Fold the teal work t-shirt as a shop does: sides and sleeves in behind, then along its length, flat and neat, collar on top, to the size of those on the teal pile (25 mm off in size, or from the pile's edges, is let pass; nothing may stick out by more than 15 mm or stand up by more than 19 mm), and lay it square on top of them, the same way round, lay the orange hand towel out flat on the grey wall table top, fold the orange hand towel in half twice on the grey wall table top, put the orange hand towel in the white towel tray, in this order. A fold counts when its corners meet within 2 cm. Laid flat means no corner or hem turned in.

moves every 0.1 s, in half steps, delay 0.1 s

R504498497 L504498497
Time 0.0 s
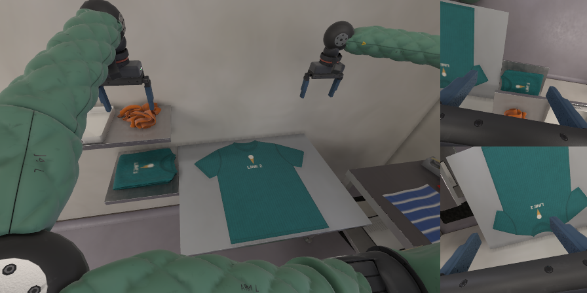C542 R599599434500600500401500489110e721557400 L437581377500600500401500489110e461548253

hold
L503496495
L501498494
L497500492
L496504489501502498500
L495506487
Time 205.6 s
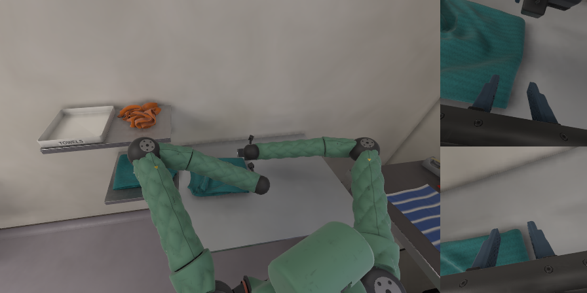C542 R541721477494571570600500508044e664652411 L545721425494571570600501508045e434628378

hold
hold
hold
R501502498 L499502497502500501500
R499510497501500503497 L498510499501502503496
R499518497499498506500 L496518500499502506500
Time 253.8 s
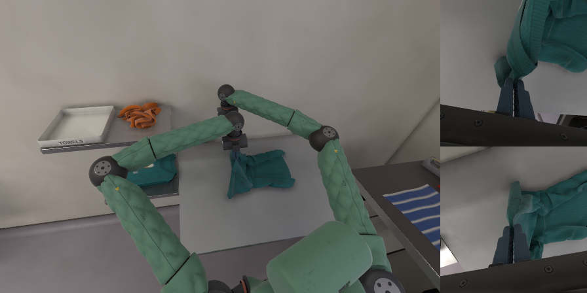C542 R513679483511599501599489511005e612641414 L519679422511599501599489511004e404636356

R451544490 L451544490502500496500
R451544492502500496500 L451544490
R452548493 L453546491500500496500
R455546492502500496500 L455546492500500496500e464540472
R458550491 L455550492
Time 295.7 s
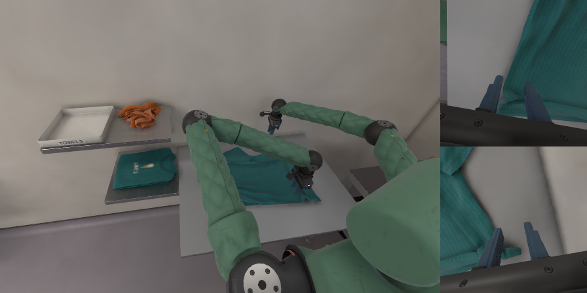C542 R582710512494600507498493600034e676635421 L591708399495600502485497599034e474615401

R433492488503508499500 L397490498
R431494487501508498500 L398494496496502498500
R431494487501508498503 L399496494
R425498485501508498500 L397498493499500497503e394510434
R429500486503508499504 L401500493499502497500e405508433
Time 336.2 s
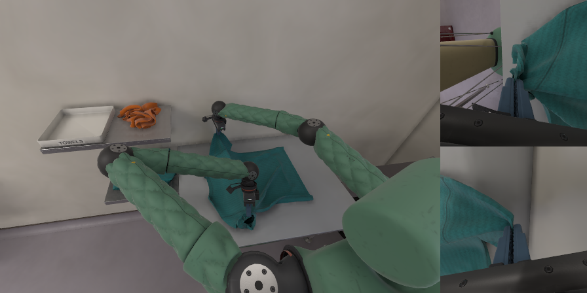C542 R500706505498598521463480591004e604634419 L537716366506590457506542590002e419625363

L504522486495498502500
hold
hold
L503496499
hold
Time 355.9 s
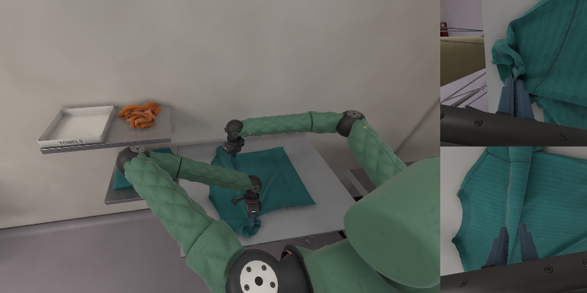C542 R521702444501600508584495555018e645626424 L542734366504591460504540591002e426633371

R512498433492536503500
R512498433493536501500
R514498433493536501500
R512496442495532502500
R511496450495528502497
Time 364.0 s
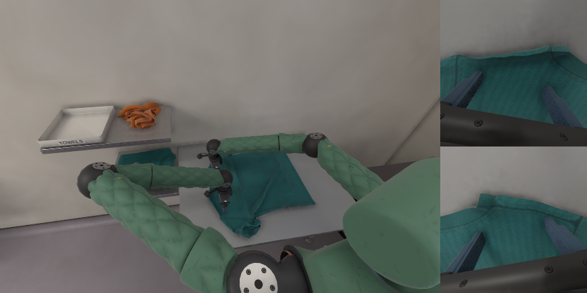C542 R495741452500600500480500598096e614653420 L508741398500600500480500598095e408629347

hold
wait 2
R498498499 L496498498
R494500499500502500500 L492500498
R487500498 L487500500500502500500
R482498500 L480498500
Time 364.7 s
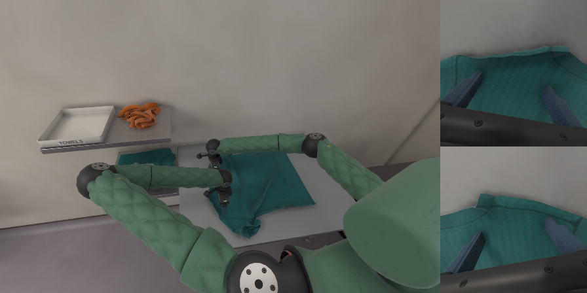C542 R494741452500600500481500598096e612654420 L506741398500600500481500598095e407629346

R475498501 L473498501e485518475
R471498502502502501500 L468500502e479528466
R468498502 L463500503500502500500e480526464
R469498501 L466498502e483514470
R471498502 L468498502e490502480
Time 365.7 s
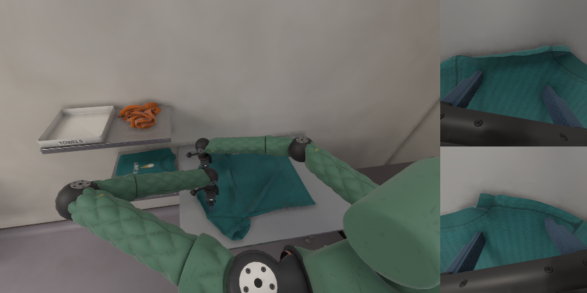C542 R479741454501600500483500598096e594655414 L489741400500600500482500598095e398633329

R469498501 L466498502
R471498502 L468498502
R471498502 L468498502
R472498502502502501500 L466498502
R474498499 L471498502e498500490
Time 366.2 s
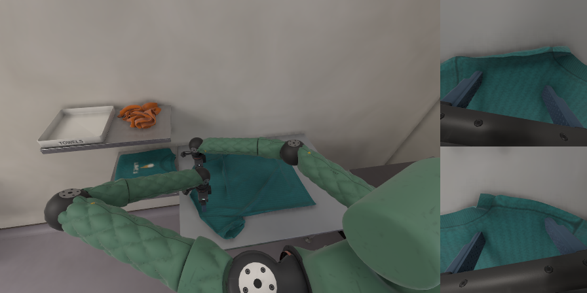C542 R470741455501600500483500598096e584656409 L480741401500600500483500599095e395633322

R480498500 L475498501e498496495
R485498499499500502500 L482498500
R491498500 L489498499
R496498498 L496498498
hold
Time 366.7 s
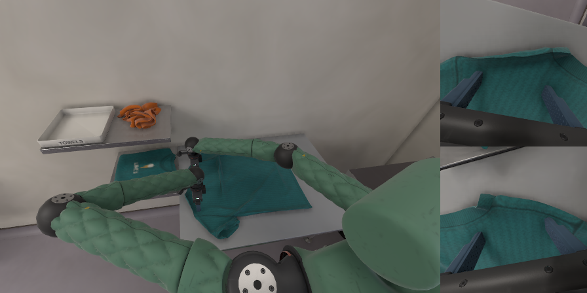C542 R465741456500600500483500599096e580657406 L474741401500600500483500599095e394632319

hold
hold
R504486497 L503490499500502500500
R504472495 L504478497
R505456494 L505460494
R510448489500502500497 L510446489499500502493
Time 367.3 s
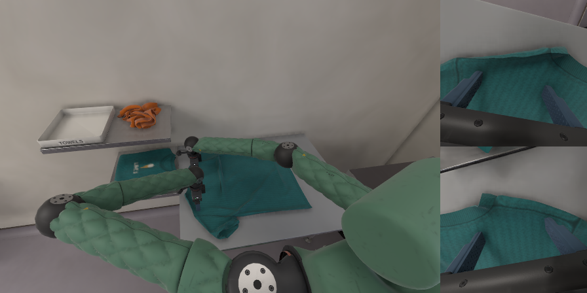C542 R465738456500600500483500599096e581654408 L474738401500600500484500599095e394631317

R516454485498514499500 L514448484496500500500
R521464483496526498495 L520454481492502498485
R526474473495532497500 L525458470487502498500
R533478467495534497497 L531460462487504500492e502486510
R539478459495534497500 L539460454487504498500e504486511
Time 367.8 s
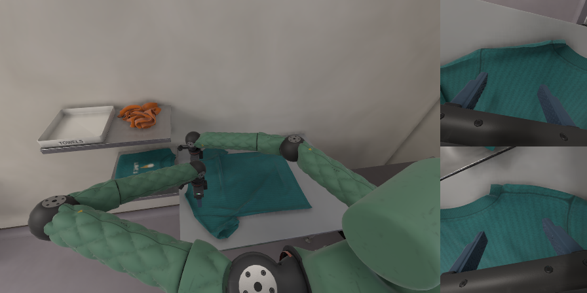C542 R470729451501600497502503600085e589649412 L478726396501600493485507599072e393628316

R546476453495536497497 L544458448487504498492e504486511
R547480452495536497500 L546462444486502498500
R545484452495534497497 L545468446486502498494
R539490454495534497500 L541480451487502498500
R535494459495534497500 L537488455489502499497
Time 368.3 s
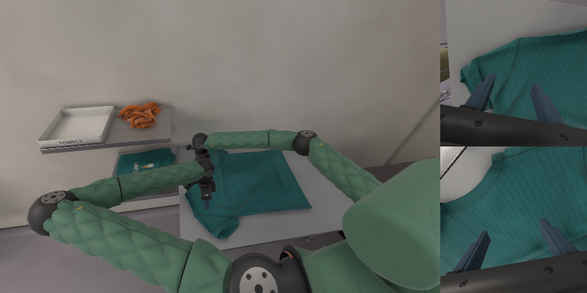C542 R481724439501600493533506594079e604647418 L489717383502598482488518598058e394626318

R533496463494536495500 L535492459489502499500
R531498466494536495496 L533492463490502498496
R527496466494534495500 L532494464490500498500e508496521
R529496467494534493500 L532494464491500500496
R530496465494534493500 L532494464491500500500
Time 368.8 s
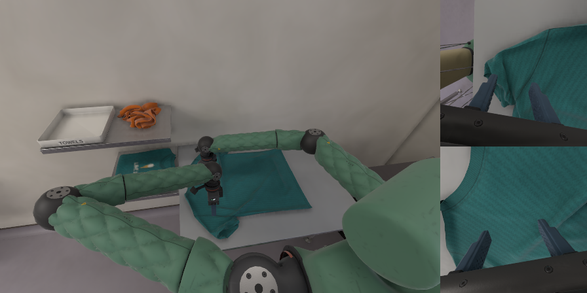C542 R488724430502599487562509578075e612647420 L498716373503596473490527596047e396625323

R528498464494534495497 L532496464492500498497
R527498466494534495500 L532496464490500498500
R526496468494532493500 L532496464490500498497
R523496471495528496500 L527496471494500499500
R518496475497524496500 L523496475494500499500
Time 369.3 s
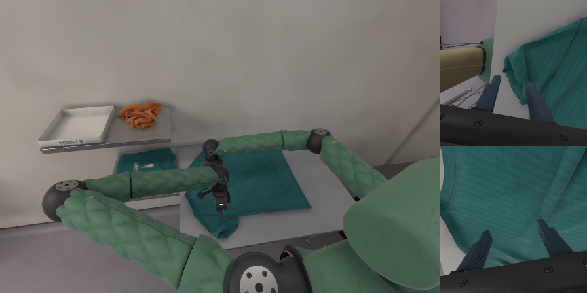C542 R495724422503598482583508555072e619648421 L505716364504594466490534593041e398626328

R516498481497518496500 L518496480
R511496485497514496497 L516496485496500500500
hold
R503496495
L502498496
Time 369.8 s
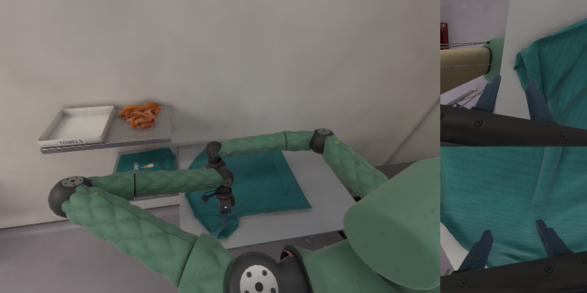C542 R497724419503598479590507544069e621648422 L509715361504593463490538592041e399626330

hold
hold
hold
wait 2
R503498499 L502496501
hold
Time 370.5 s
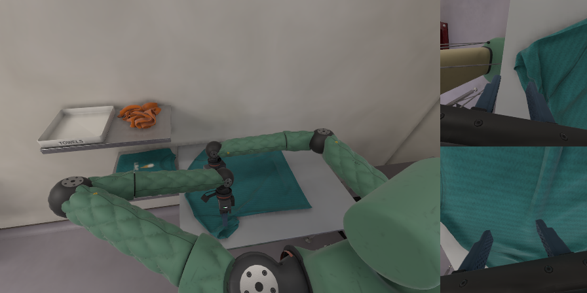C542 R497724418503598479589507544069e621649422 L509715361504593463490538592041e399626330

hold
hold
R514492507502498501500 L508496502502500501500e507496512
R527490517502494501500 L517494506e509490522
R543486531504490502500 L530492512504500500500
R554484541504488502496 L540490514504500500500
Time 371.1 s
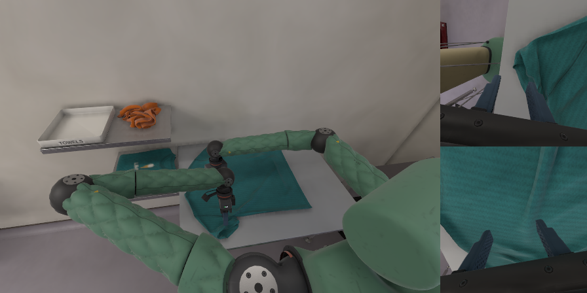C542 R501724421503598480588507547069e625647423 L511715362504593463490537592041e401624334

R568480552505484503500 L549490519506500501500
R580478560507480503493 L555490524506500501500
R585478564507478503500e566480505 L561490525508500502500
R585480564507478503497 L564490524508500502500
R584482562507478503500 L564492524509500500500e548492567
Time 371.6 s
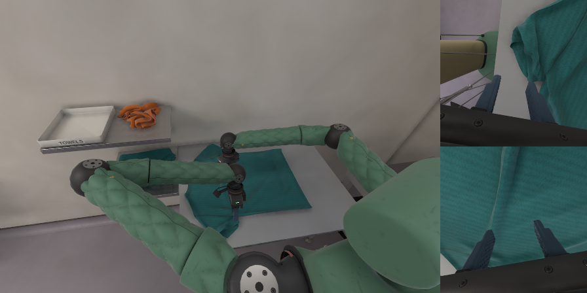C542 R520719436503599486579506561059e643641424 L524713368503595469490531595041e410622350

R586482565507476503497 L568494525509500500500e551492570
R585482564507476503500 L569492526509500500500e552490569
R586482567508476502497 L572492525508500502500
R586490565508476502500 L577496523508500502500
R585490564507476503497 L579496524509500500500
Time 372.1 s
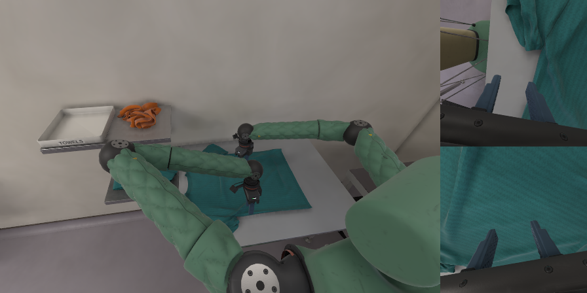C542 R542715454502600494564503577053e663637423 L542712375502597476490524597041e426619369

R584492566509476504500 L582496523509500500500e570500566
R586492567509474504500 L583498521509500500500e579498566
R586494565508472502500 L587500521509500500500e584500566
R586494565506472501495 L593500524509500500497
R585500564504472500500 L595502523509500500500
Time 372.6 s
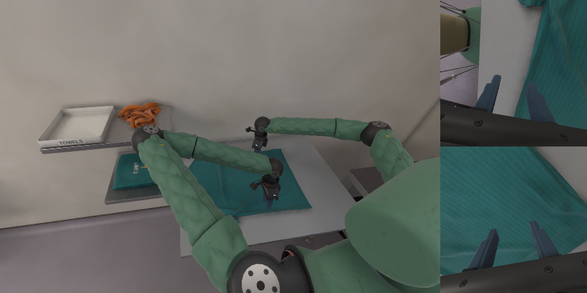C542 R564714472500600501543499590045e679636420 L564712381501599483489517598041e447617387

R586504565503472499500 L598506522509500500500
R585504564505472498500e528506491 L601510521511500501500e605510559
R581506563505470498495e524506491 L604512523511500501500e607510555
R579506562505470498500e522510491 L605514521509500500500e608514549
R576510558504472500500e516516494 L603518520509498500500e604520542
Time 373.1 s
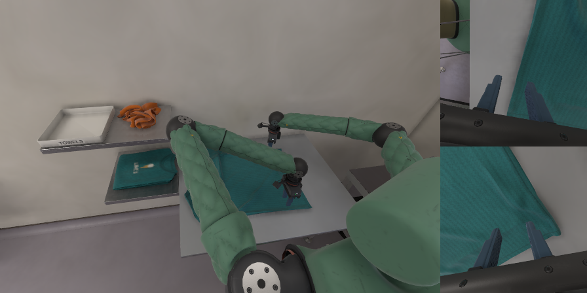C542 R586716489500600504518496598040e690636416 L590715388500600491489509599038e475619402

R569512555504472500500 L600520518509500500500e605524536
R566512551505474498497 L601520517509500500500e604526532
R555512544505478498500 L586516514507500499500e586522523
R544510534503482499500 L570514511506500501497
R529508523503486499500 L550508506504500500500
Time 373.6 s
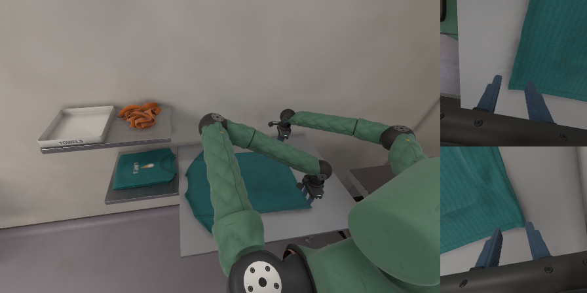C542 R603720503499600508495492600037e696638414 L616720392500600498489502599038e500622409

R520506514503490499500 L534506503
R510502507 L517502501503500499500
R502498501500498500500
hold
hold
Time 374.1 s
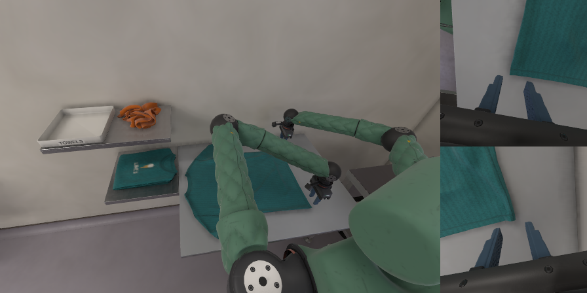C542 R608722506499600508489492599037e697639414 L622722394499600500489500599035e506623410

hold
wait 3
R495496497 L495498496
hold
L495496497
hold
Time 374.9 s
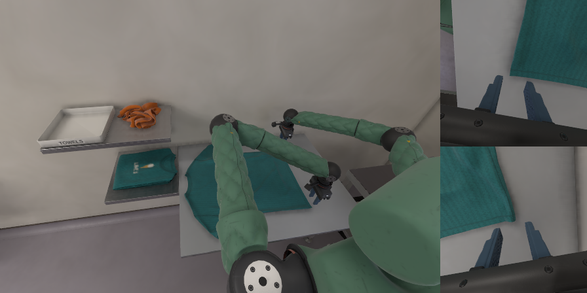C542 R607722506499600508489492599037e696639414 L622722393499600500489500599035e505623410

hold
R497502496 L501504498
R497508496498500499500 L501512498
R497518496 L500520500
R496524498496500498500 L498524504
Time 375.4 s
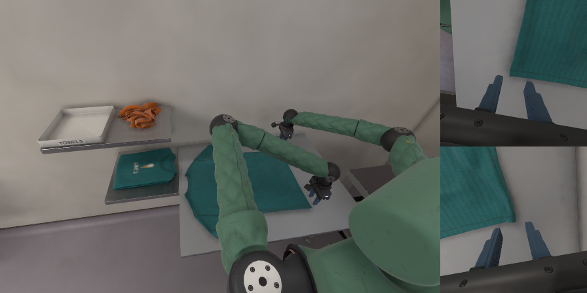C542 R607724506499600507489493599037e695640414 L622724393499600500489500599035e506625410

R496532498494500499500 L498532504
R496538498492500498500 L498540504e504532502
R498542495492500498500 L499544502e505532503
R498542495492500498500 L500542500e505536503
R499532497 L499534497e505528503
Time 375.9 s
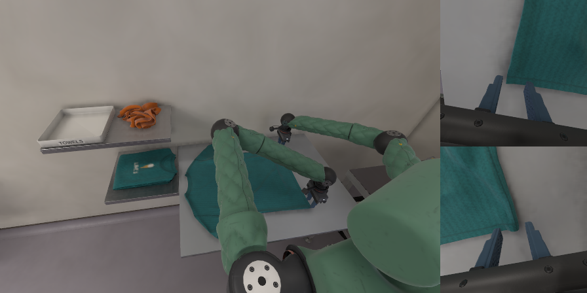C542 R607734506500600501489499599037e691645415 L622734395499600500489500599035e507631411

R498534495 L498532495
R499518497 L498520499
R498512499 L499514497
L499506497
hold
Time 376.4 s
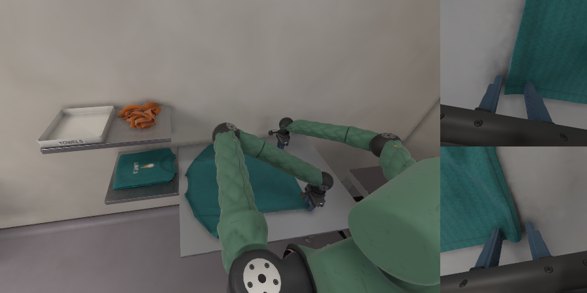C542 R606741505500600500489500599038e689649416 L622741395499600500489500599035e508635411

R499496497
hold
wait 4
R501498498
hold
hold
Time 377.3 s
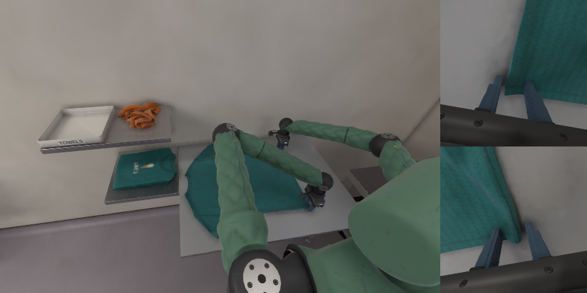C542 R607741506500600500489500599038e689649416 L622741395499600500489500599035e508635411

hold
R499496497500500500493 L499498497500500500495
hold
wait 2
R497498496500500500494 L499498497500500500494
hold
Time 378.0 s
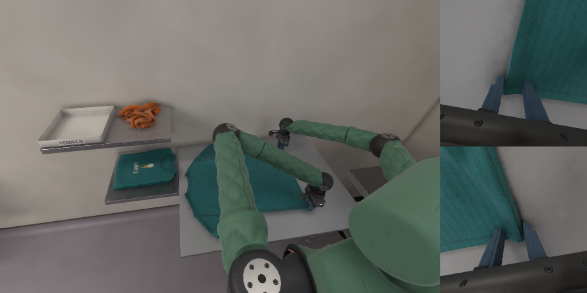C542 R607741505500600500489500599025e690650416 L622741395499600500489500599024e508635411

hold
R498496499
hold
hold
R499498497
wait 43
R499496497502500501494 L499500497501500498493
hold
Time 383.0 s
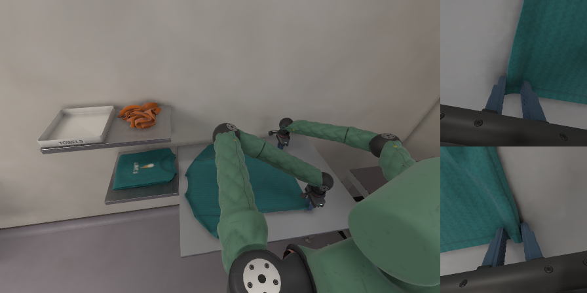C542 R607741505500600499489501599025e690650415 L622741395499600500489500599024e508635411

hold
hold
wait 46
R498498499501500498493 L498498499500500500494
hold
R499498497500500500500
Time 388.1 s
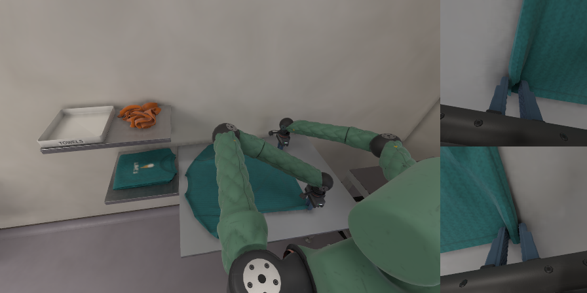C542 R607741506500600500489500599016e689649416 L622741395500600501489499599012e508635411

hold
hold
R499498497500500500496 L499500497500500500496
hold
R498498499500500500495 L497500496500500500495
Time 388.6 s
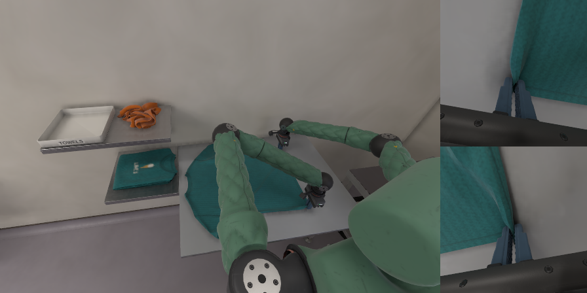C542 R607741505500600500489500599007e690650415 L622741395500600500489500599007e508635411

hold
hold
hold
R499496497 L499498497
R499490497501500503500 L500492496498500504500
R500480500500500504500 L500482496497500505500
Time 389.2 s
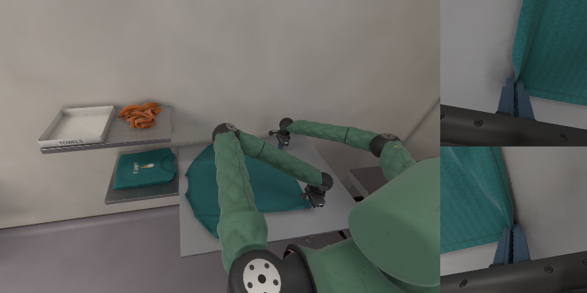C542 R607741505499600500489500599004e690650415 L622741395499600500489500599003e509635411

R500466500499500506500 L502468496499500506500
R497454501499500506500 L500456496499500506500
R496442500500500509500 L498444495498500508500
R495434502500500509500 L496438494500500509500e509460500
R495432502499500511500 L494432493499500511500e512456499
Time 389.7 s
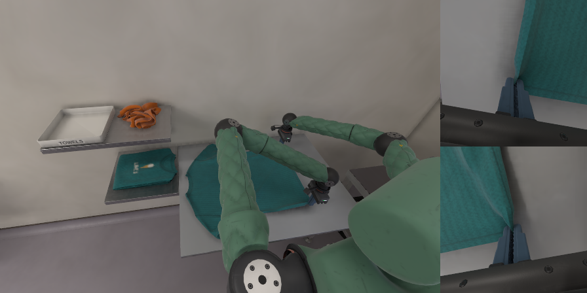C542 R607729506492600499489500599004e694646414 L622729394492600499489500599003e511626411

R491430500498500510500 L494434493498500513500e507460499
R488434501498500510500 L492434494498500510500e504468497
R484430501499500511500 L489430495498500510500e504462495
R484432501500500509500 L487434494498500508500
R483430499499500506500 L487432494498500508500
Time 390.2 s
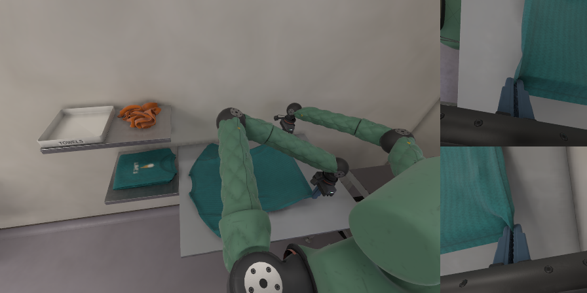C542 R604712507483599498488500599004e697640413 L620712393483599498489500599003e512614410

R483432499499500506500 L486434493498500508500
R482432500499500506500 L486434493498500508500
R482432500498500508500 L486432493499500506500e493464492
R482434500499500506500 L487436494499500506500e497464492
R485442499500502504500 L489442495499500506500
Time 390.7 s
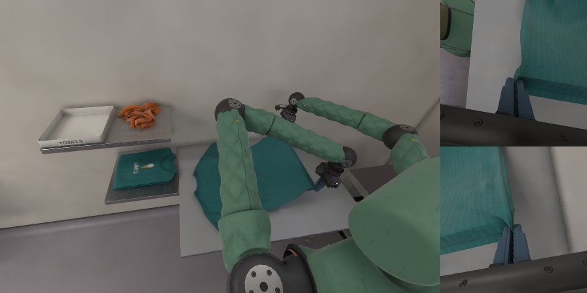C542 R600695507477597497488501599004e696635414 L617695392477597498489500599003e510602407

R487450498500502504500 L490450493499500506500
R490464498500500504500 L492462494
R491472500 L494472495
R494484499
R496492498 L497494496
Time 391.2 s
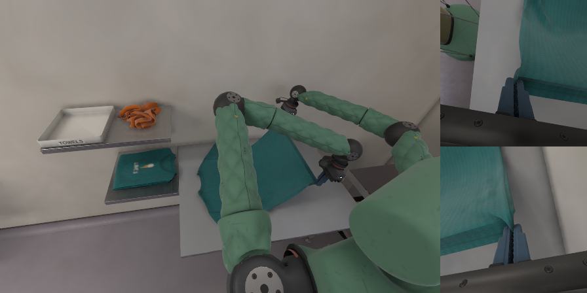C542 R598687508475597497489500599004e696632414 L615687392475597498489500599003e509597406

L499498497
hold
hold
hold
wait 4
R504504500 L504504497
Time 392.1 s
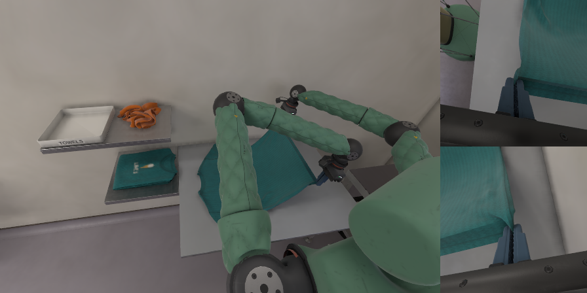C542 R598687508475597497489500599004e696632414 L615687392475597498489500599003e509597406

R512512499 L510514498
R518524500501500498500 L519526498
R524534500e494516504 L524534500499500497500
R530544503502500496500e495522502 L530544501500500496500e528538511
R534548503502500496500e497532501 L533552500501500494500
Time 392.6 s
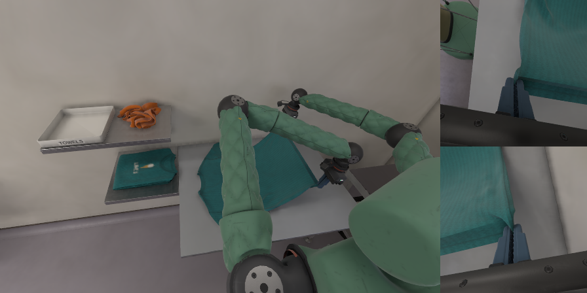C542 R603695508476597497488500599004e699634413 L621695393476597497489500599003e515603408

R535554501500500496500e495532502 L535556501
R535558501501502494500 L533560500501500494500
R532558502503500493500 L533560500502500492500
R531556504502500492500 L530558501502500490500
R532560502502500492500 L529562498502500490500
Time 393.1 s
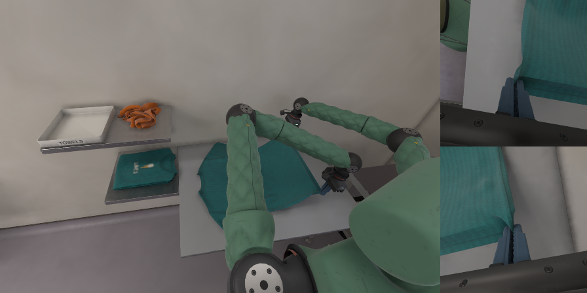C542 R613711509481598497488500599004e701640411 L630711394481598498489500599003e522614410

R531560504502500490500 L530562501501500489500e523556507
R530562503502500490500 L530564503501500489500e517554506
R528560502502500490500 L528562502501500489500
R528560502503500488500 L527564499502498487500
R528558502502498487500 L526562501502496486500
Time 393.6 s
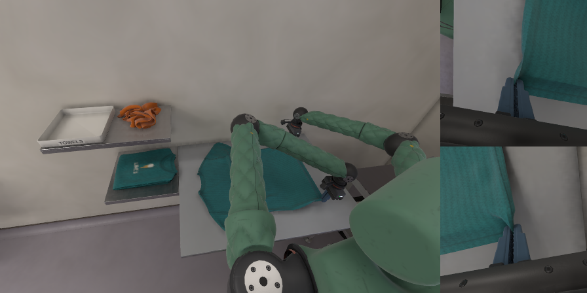C542 R621728511490600499488500599004e701646411 L638728395490599499489500599003e527627411

R523554502502496487500 L522554501502496486500
R519542502503496488500e472522509 L518544500502496487500e502546501
R515528501502498490500 L513534500502496490500
R509520500502498492500 L510524498502498492500
R503508499 L504510497
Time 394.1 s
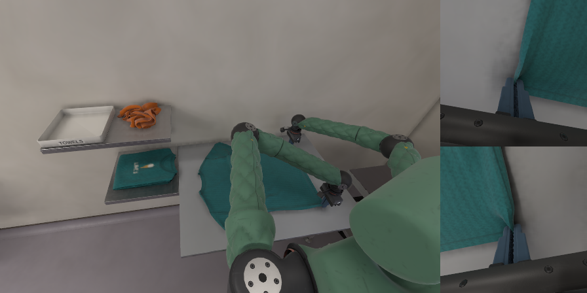C542 R626739511500600499486500599004e698648412 L642740395499600500486500599003e527636411

hold
L499498497
hold
L499498497500500500510
L499496497500500500506
hold
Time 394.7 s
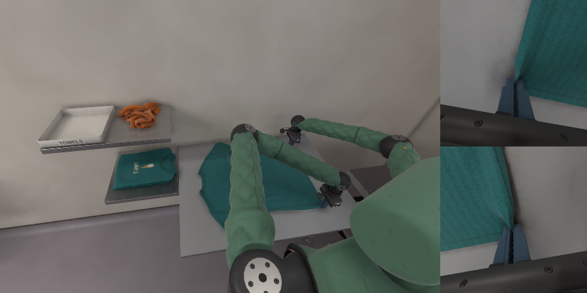C542 R626740511500600500485500599004e698649412 L642740395500600500486500599013e527636411

hold
L499498497500500500515
L498496495
L500496491
L502496481
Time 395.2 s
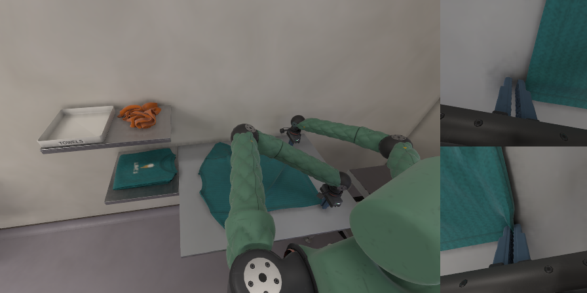C542 R626740512500600500485500599004e698649412 L642740395500600500486500599023e527636411

L507496472
L507492466
L506488468
L503478475
Re481514507 L500470482500500500503e500488500
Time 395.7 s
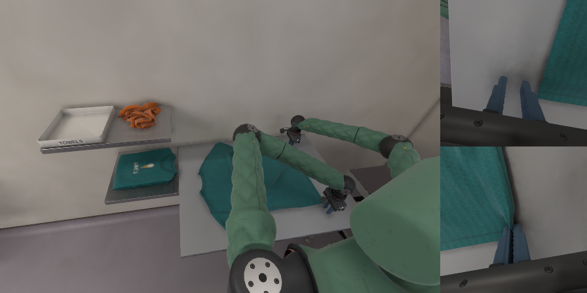C542 R626740512500600500485500599004e698649412 L644738388500600500486500599023e530636411

L497468492
R499496497 L498472495
L497478496
L497486496
L497492496
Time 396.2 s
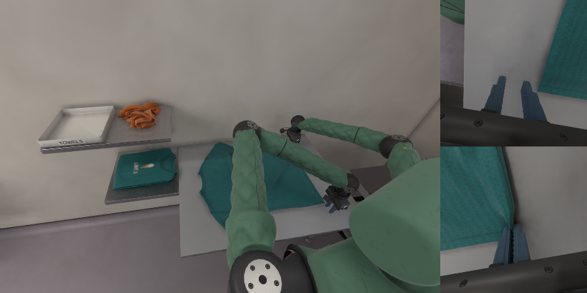C542 R626740511500600500485500599004e698649412 L644732387500600500486500599026e529632411

hold
L499496497
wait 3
L488490503
L474480508500500500504
L457468515
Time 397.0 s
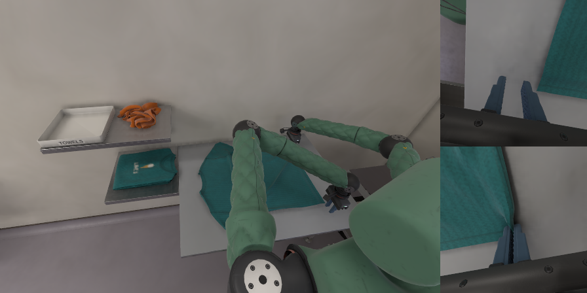C542 R626740512500600500485500599004e698649412 L643731387500600500486500599026e526630411

L446460521500500500508
L430454527e427470496
L418450534500500500504e406466493
L409454539e400470488
R499498497 L406466540500500500506e401486484
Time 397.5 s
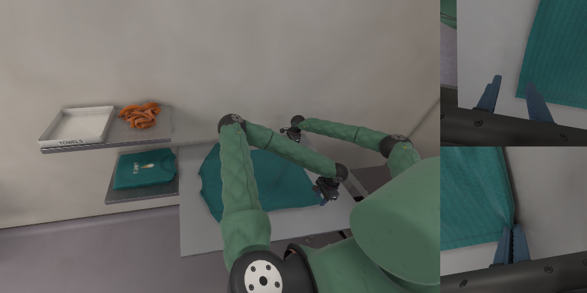C542 R626740512500600500485500599004e698648412 L626720395500600500486500599039e506621410

L401478542e397488480
L402488540500500500506
L402498540
L401498542499502502506
L398498543e411500469
